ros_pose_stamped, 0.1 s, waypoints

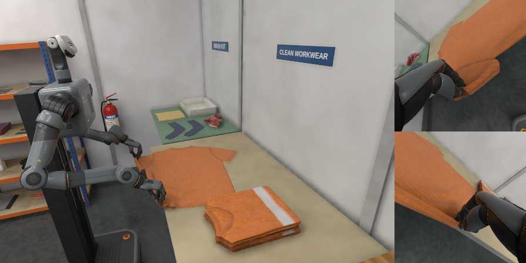R 422 -300 44, 15 1 -99, 99 5 15, 0, tips 7 43 122, 23 44 122, 6 58 129, -13 48 121. L 308 185 46, 0 -1 -100, -100 -6 0, 0, tips 15 -40 124, 24 -53 125, 6 -52 125, -13 -48 121. Base. Camera 444 -1310 791, 17 91 -38, 98 -21 -6
right_pose: {position: {x: 0.4219, y: -0.3000, z: 0.0441}, orientation: {x: 0.687, y: 0.722, z: 0.053, w: 0.052}}
right_gripper: {position: 0.0000}
right_thumb: {thumb_x: 0.0068, thumb_y: 0.0432, thumb_z: 0.1216}
right_index: {index_x: 0.0232, index_y: 0.0437, index_z: 0.1225}
right_middle: {middle_x: 0.0056, middle_y: 0.0579, middle_z: 0.1286}
right_ring: {ring_x: -0.0126, ring_y: 0.0478, ring_z: 0.1207}
left_pose: {position: {x: 0.3082, y: 0.1846, z: 0.0456}, orientation: {x: 0.728, y: -0.685, z: 0.003, w: 0.003}}
left_gripper: {position: 0.0000}
left_thumb: {thumb_x: 0.0148, thumb_y: -0.0397, thumb_z: 0.1241}
left_index: {index_x: 0.0240, index_y: -0.0527, index_z: 0.1253}
left_middle: {middle_x: 0.0056, middle_y: -0.0523, middle_z: 0.1249}
left_ring: {ring_x: -0.0126, ring_y: -0.0480, ring_z: 0.1214}
base: {forward: 0.0000, left: 0.0000, turn_left: 0.000}

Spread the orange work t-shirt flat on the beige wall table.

right_pose: {position: {x: 0.4013, y: -0.3007, z: 0.0241}, orientation: {x: 0.683, y: 0.725, z: 0.066, w: 0.068}}
right_thumb: {thumb_x: 0.0226, thumb_y: 0.0778, thumb_z: 0.1015}
right_index: {index_x: 0.0219, index_y: 0.0250, index_z: 0.1114}
right_middle: {middle_x: 0.0056, middle_y: 0.0352, middle_z: 0.1170}
right_ring: {ring_x: -0.0121, ring_y: 0.0477, ring_z: 0.1206}
left_pose: {position: {x: 0.3083, y: 0.1848, z: 0.0450}, orientation: {x: 0.725, y: -0.689, z: 0.002, w: 0.006}}
left_thumb: {thumb_x: 0.0233, thumb_y: -0.0808, thumb_z: 0.1006}
left_index: {index_x: 0.0220, index_y: -0.0276, index_z: 0.1132}
left_middle: {middle_x: 0.0056, middle_y: -0.0389, middle_z: 0.1179}
left_ring: {ring_x: -0.0122, ring_y: -0.0480, ring_z: 0.1213}
base: {forward: -0.0002, left: 0.0000, turn_left: 0.000}
